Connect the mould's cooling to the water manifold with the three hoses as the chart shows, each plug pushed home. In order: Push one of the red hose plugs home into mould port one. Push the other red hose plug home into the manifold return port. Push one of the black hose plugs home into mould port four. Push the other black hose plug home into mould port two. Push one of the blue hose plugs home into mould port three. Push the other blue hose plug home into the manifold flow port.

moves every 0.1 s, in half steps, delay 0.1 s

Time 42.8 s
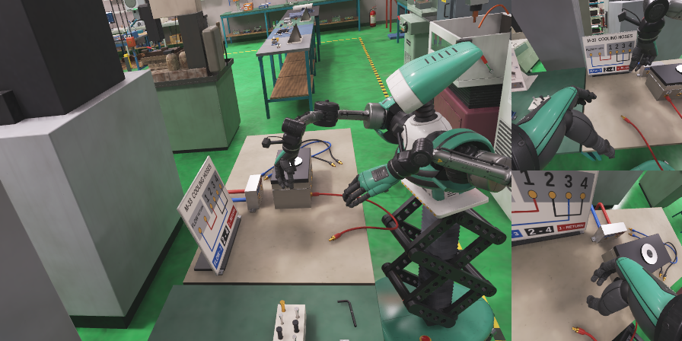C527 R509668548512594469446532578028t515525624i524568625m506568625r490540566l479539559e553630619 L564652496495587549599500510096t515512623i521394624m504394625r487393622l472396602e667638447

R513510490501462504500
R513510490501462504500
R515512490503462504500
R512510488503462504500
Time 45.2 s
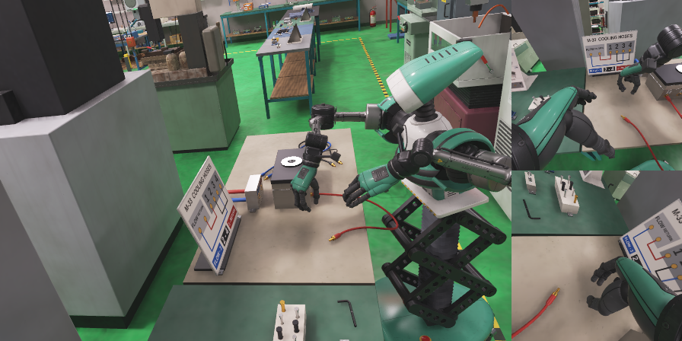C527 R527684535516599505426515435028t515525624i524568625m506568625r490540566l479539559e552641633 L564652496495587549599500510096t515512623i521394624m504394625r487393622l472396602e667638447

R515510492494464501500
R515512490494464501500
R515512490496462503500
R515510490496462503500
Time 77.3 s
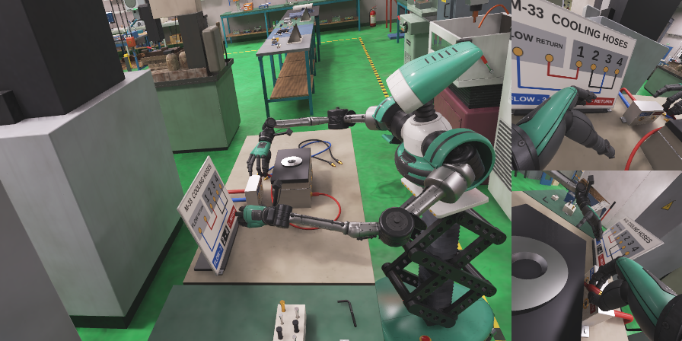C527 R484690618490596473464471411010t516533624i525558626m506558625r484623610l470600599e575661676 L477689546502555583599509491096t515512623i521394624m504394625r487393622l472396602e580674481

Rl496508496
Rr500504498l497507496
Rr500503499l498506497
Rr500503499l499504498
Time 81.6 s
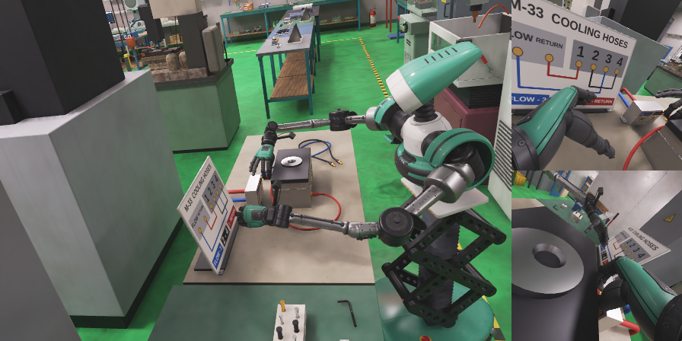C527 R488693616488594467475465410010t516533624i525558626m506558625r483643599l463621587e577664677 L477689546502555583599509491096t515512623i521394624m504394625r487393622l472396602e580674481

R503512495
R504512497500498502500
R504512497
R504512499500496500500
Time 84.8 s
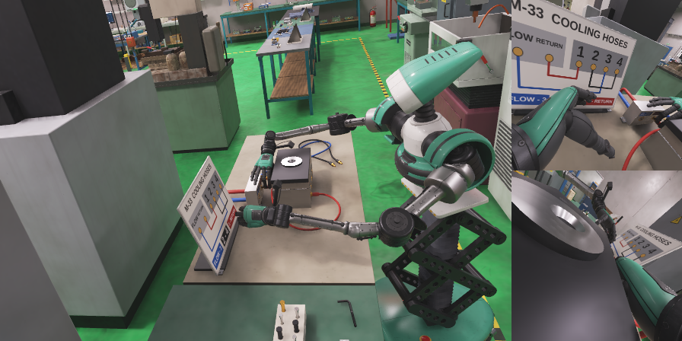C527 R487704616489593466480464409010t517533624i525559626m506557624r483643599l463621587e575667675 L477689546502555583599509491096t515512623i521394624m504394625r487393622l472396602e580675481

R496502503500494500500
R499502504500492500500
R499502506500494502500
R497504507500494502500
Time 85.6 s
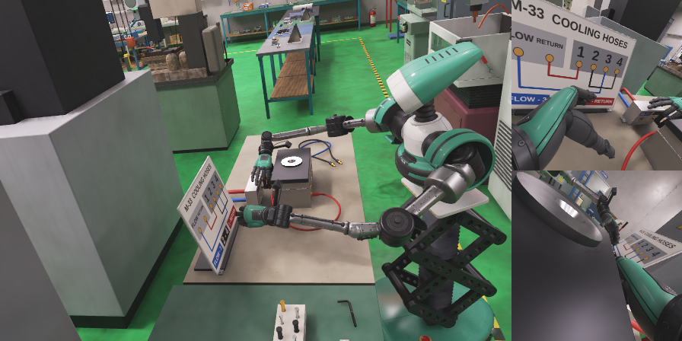C527 R486704617491593465488464407010t517534624i525559626m506558624r483643599l463621587e572668671 L477689546502555583599509492096t515512623i521394624m504394625r487393622l472396602e580675481

hold
hold
R497506507
R495508509
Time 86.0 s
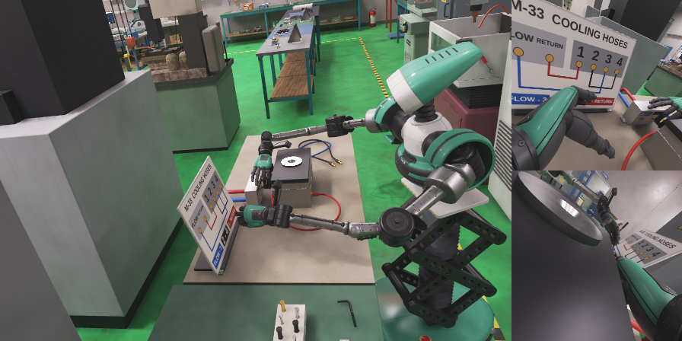C527 R486705618491593465488464407010t517534624i525560626m506558624r483643599l463621587e571668671 L477689546502555583599509492096t515512623i521394624m504394625r487393622l472396602e580675481

R493506507
R491506507r500501499
R489506508
R489504506
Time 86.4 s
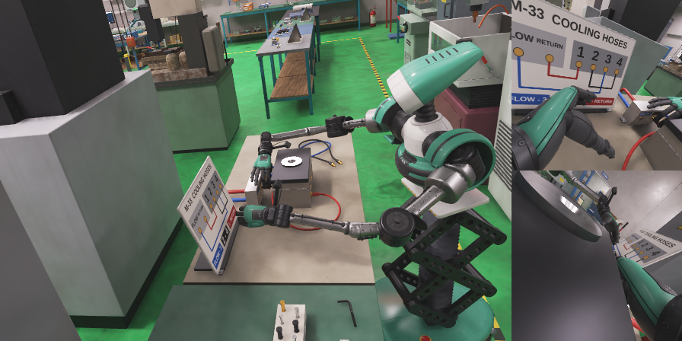C527 R485705618491593465488464407010t516535624i525560626m506559624r482644598l463621587e571668670 L477689546502555583599509492096t515512623i521394624m504394625r487393622l472396602e580675481

Rm499491496
R493504505r500501500
hold
hold
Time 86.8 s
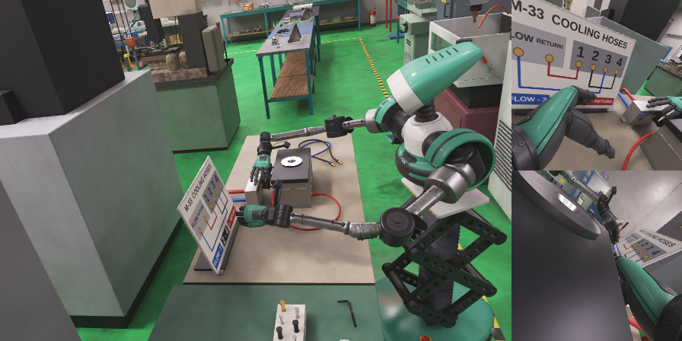C527 R485705618492593465488464407010t517535624i525560626m506559624r482645597l463621587e570668669 L477689546502555583599509491096t515512623i521394624m504394625r487393622l472396602e580675481

Rt499502498i500503500m501505500r500500499
Rt497489499i500505500m501505499r500501498
Rt498489499i499505500m501505499r500500499
Rt498486500i500505500m501505499r500500501
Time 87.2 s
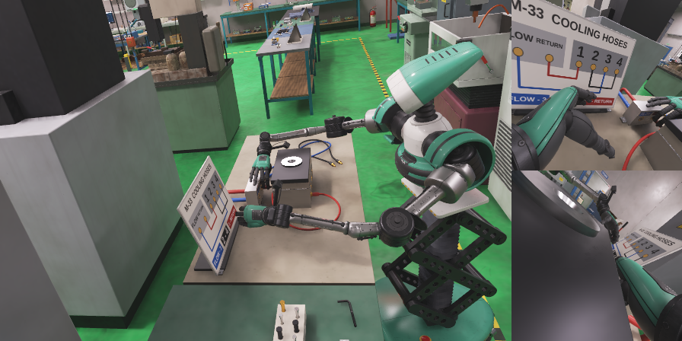C527 R484706619491593465488464407022t515527623i525565626m507564623r482646596l463621587e570668669 L477689546502555583599509491096t515512623i521394624m504394625r487393622l472396602e580675481

Rt499497501i501505500m500506500l499501500
Rt500502501i500506500m499503501
Ri498505500m498500502r500501498l499501499
Ri497503499m497498501r500502497l500502498
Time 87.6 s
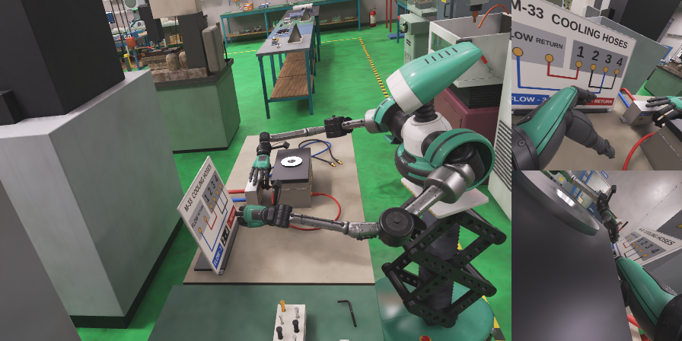C527 R484706619491593465488464407030t514525624i525572626m506569624r482645598l462622587e570668669 L477689546502555583599509491096t515512623i521394624m504394625r487393622l472396602e580675481

Rt500501500i497502499r500503496
Rm499499500l500501499
hold
Ri499500500
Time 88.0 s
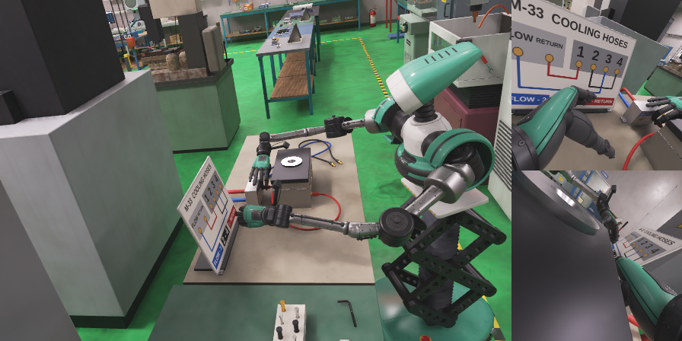C527 R484706619491593465488464407030t514526624i522574625m504567625r482647595l462624585e570668669 L477689546502555583599509492096t515512623i521394624m504394625r487393622l472396602e580675481

R502500500r499500500
R514498496500500498500
R525496494499498496500r500499500
R527496494499498496500
R523498495499498496500r500501499
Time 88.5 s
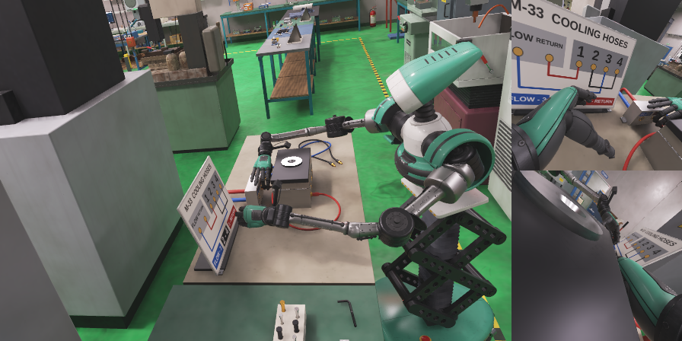C527 R487705618493593465488464407030t514526624i521574625m504567625r482645598l462624585e572668672 L477689546502555583599509491096t515512623i521394624m504394625r487393622l472396602e580675481

R516498496r500503496
hold
Rt500500501r500501498
Rt501501501
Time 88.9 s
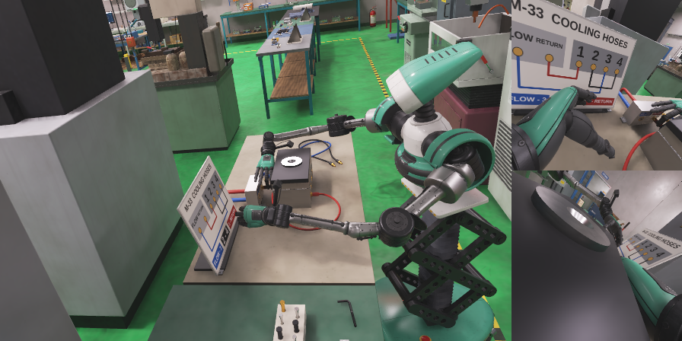C527 R490705617495593465488464407030t514526624i521574625m504567625r482645597l462624585e573668673 L477689546502555583599509491096t515512623i521394624m504394625r487393622l472396602e580675481

Rt501499501i500492500m500492501r500502497
Rt499489500i501491501m500488499
Rt500504499i501490500m500487497
Rt501513500i500488499m500488496
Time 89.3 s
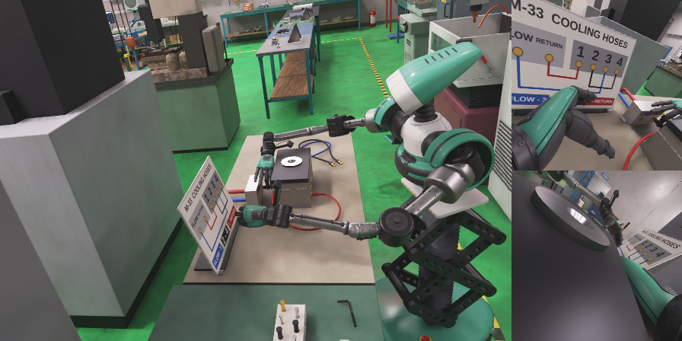C527 R490705617495593464488464407027t514521625i522567626m504559625r483644599l462624585e573668673 L477689546502555583599509492096t515512623i521394624m504394625r487393622l472396602e580675481

Rt501514500i499487498m500485494
Ri499486497m501485493
Rt500505499m502484490
Rm501484489
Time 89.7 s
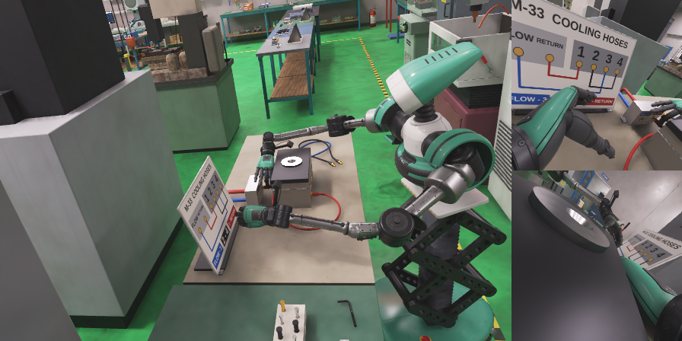C527 R490705617495593464488464407010t515529626i521556625m506553624r483644599l462624585e573668673 L477689546502555583599509492096t515512623i521394624m504394625r487393622l472396602e580675481

Rm500484489
R501502506m502484489
hold
hold
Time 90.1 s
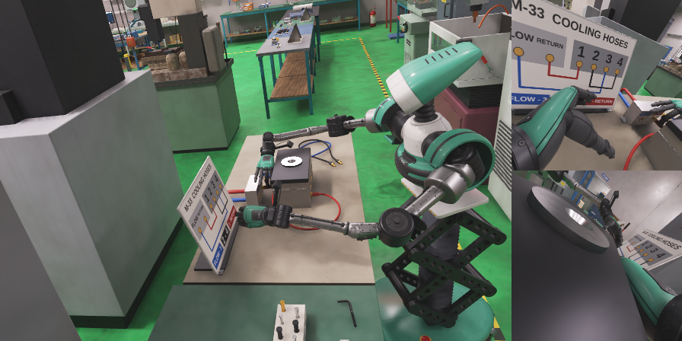C527 R490705616495593464488464407010t514528626i521554625m504550622r483644599l462624585e573669673 L477689546502555583599509492096t515512623i521394624m504394625r487393622l472396602e580675481

R501500506
R500500502
R500498500
R500498500
hold
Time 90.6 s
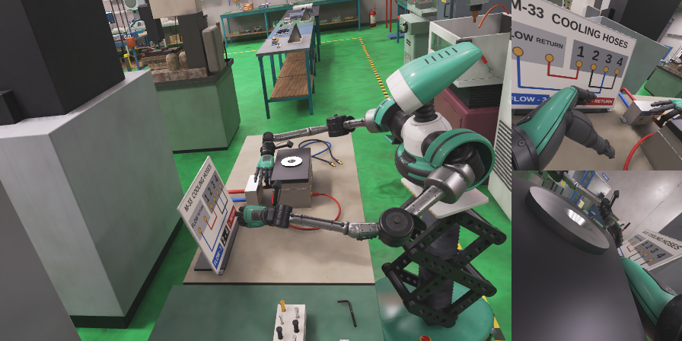C527 R490705616495593464488464407009t515527626i521553624m504549621r483644599l462624585e573669672 L477689546502555583599509491096t515512623i521394624m504394625r487393622l472396602e580675481

hold
Rt501515498i499494496m501502501
Rt504529492m502503501
Ri500493496m502503501
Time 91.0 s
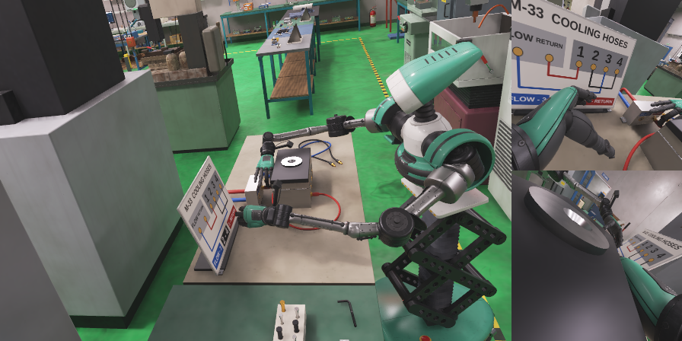C527 R490705616495593465488464407008t515530626i520552623m505553623r483644599l462624585e573668673 L477689546502555583599509491096t515512623i521394624m504394625r487393622l472396602e580675481

Ri500491495m501499499
Rm499493497
Ri499489494m499489495
Rm499486494
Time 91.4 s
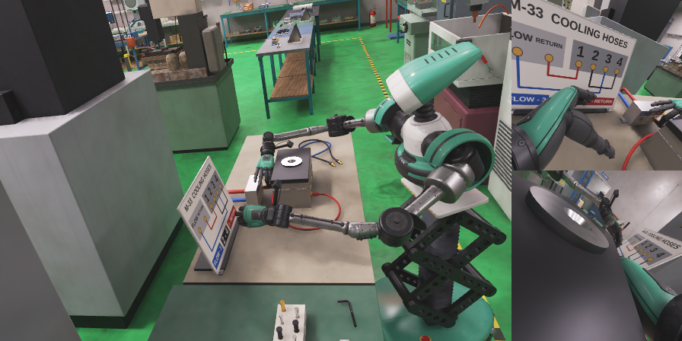C527 R490705616495593465488464407006t516533626i521553623m505554623r483644599l462624585e573668673 L477689546502555583599509491096t515512623i521394624m504394625r487393622l472396602e580675481

hold
Ri499488493m501496498
Rm503494497
Rm503491495
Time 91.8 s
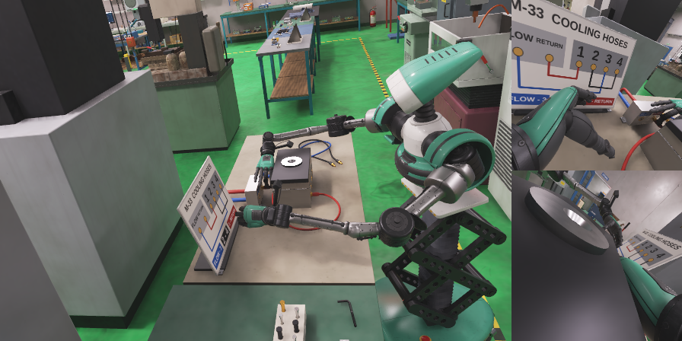C527 R490705616495593465488464407006t516533626i521554622m503554623r483644599l462624585e573668672 L477689546502555583599509492096t515512623i521394624m504394625r487393622l472396602e580675481

Rm502487493
Rm501485491
R498500500
R494500501m497485491
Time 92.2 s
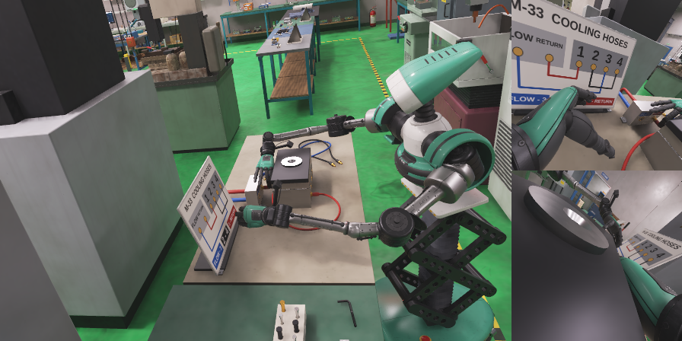C527 R489705616495593465488464407006t517532626i521553622m508552622r483644599l462624585e573668672 L477689546502555583599509492096t515512623i521394624m504394625r487393622l472396602e580675481

R490498503
R488498504
R487500506
R485502506
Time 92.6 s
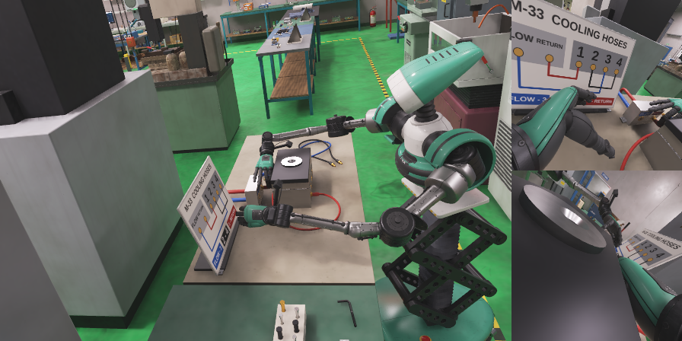C527 R489705616495593465488464407005t519532626i521552621m507552622r483644599l462624585e572668671 L477689546502555583599509492096t515512623i521394624m504394625r487393622l472396602e580675481

R487502506500502500500
hold
hold
R487504508
R481504509
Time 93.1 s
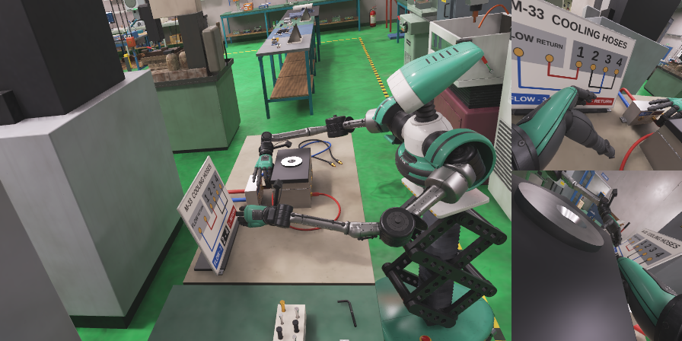C527 R488704616495593464488464407005t520532626i521551621m507552622r483644599l462624585e571668670 L477689546502555583599509492096t515512623i521394624m504394625r487393622l472396602e580675481

R479506511
R478506513
R476506514i499487493m498497499
R474506514i499484490m498495499
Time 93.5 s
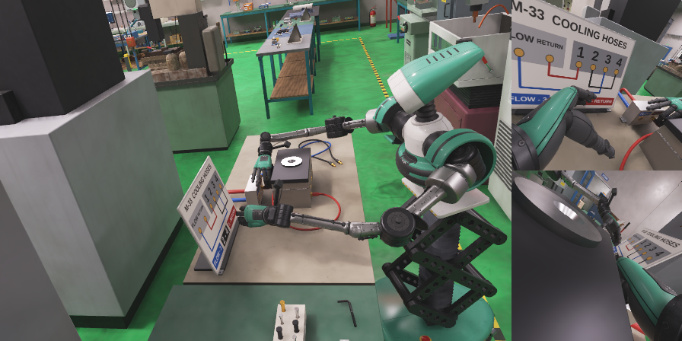C527 R486705617495593464488464407004t523532626i521550620m507553622r483644599l462624585e569668668 L478689546502555583599509492096t515512623i521394624m504394625r487393622l472396602e580675481

Rm498492498
Ri500484490m499489496
Rm500487494
Ri499484490m502485491
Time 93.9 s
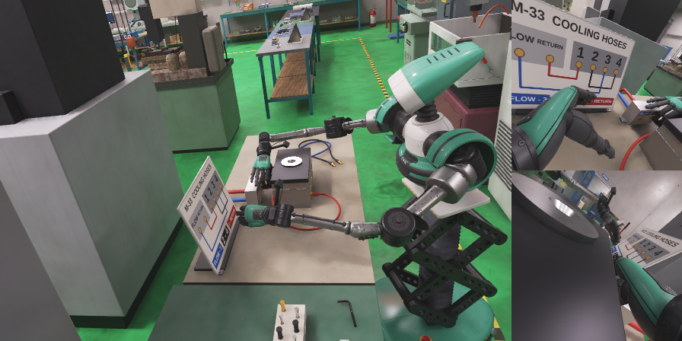C527 R486705617496593464489464407004t525532626i521549620m503553624r483644599l462624585e568668667 L478688546502555583599509492096t515512623i521394624m504394625r487393622l472396602e580675481

hold
hold
R490506512
R495504509
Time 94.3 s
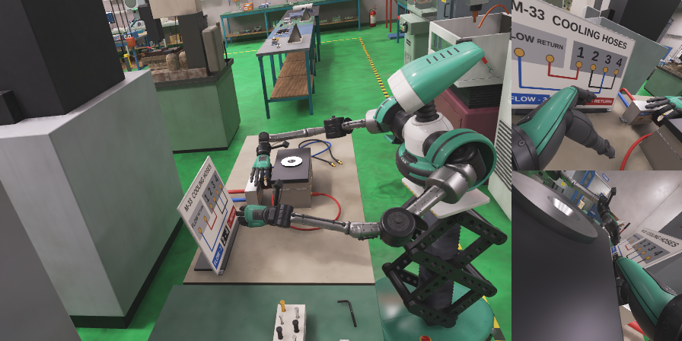C527 R486705617495593464489464407004t525532626i521549620m501552623r483644599l462624585e569668667 L477689546502555583599509492096t515512623i521394624m504394625r487393622l472396602e580675481

R499504508
R503502506
hold
Ri499493496m503498498
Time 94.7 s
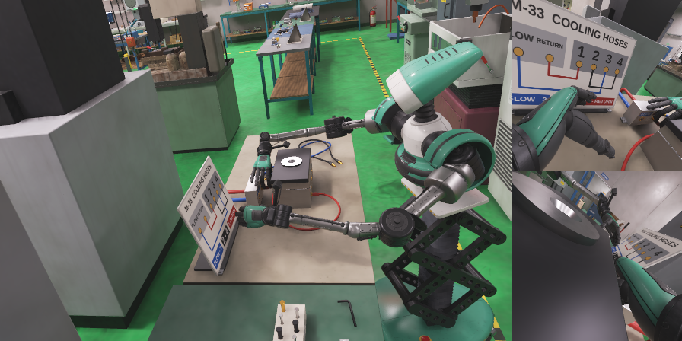C527 R486705617495593465488464407003t524532626i521548619m501552623r483644598l462624585e570669669 L477689546502555583599509492096t515512623i521394624m504394625r487393622l472396602e580675481

Ri499487493m503496497
Ri499485491m503494495
Rt494502498i499500500m501505498
Rt494481497i502509501m499509499
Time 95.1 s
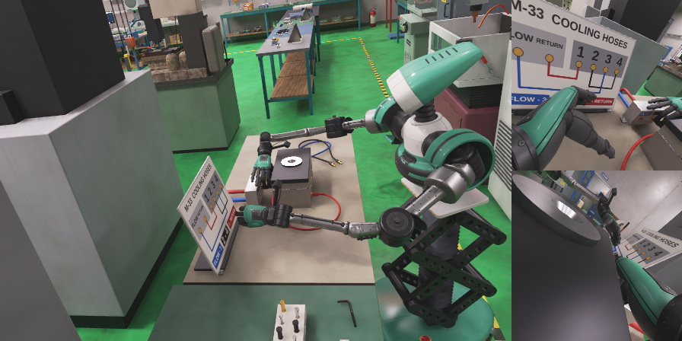C527 R487705617495593464488464407005t522531626i519549620m505554622r483644598l462624585e570669669 L477689546502555583599509491096t515512623i521394624m504394625r487393622l472396602e580675481

Rt496482497i503508500m498509499
Rt498480497i504508500m497512501
Rt498494500i503513502m499507502
Rt497505501i500516504m501503503
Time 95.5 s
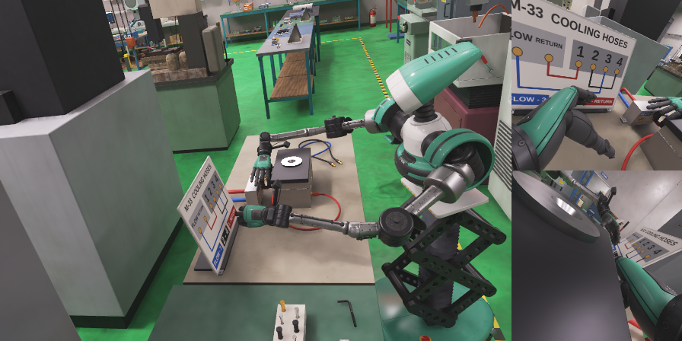C527 R486705618495593465487464407038t517511623i524561621m502567622r483645598l462624585e570669669 L477689546502555583599509491096t515512623i521394624m504394625r487393622l472396602e580675481

Rt497510502i498509504m502500503
Rt498508501i498503503
Rt499505500i498500501
hold
